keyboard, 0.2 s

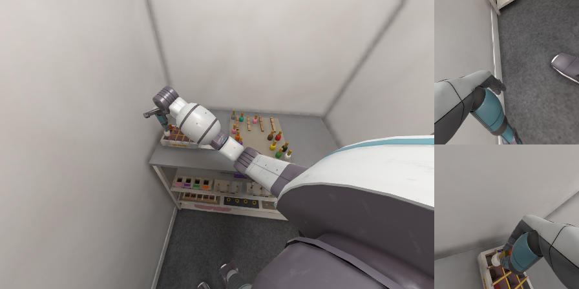R -296 548 623, 0 100 2, -59 -1 80, 3, tips 21 40 153, 24 70 155, 8 56 79. L -333 1268 -234, 4 84 -54, 37 -51 -78, 119, tips 22 14 152, 30 -130 154, 6 -130 154. Base. Head -32 49. Camera 1540, 0 75 66, 100 0 0

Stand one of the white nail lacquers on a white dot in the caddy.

R> a10 f3 w3 q1 x3
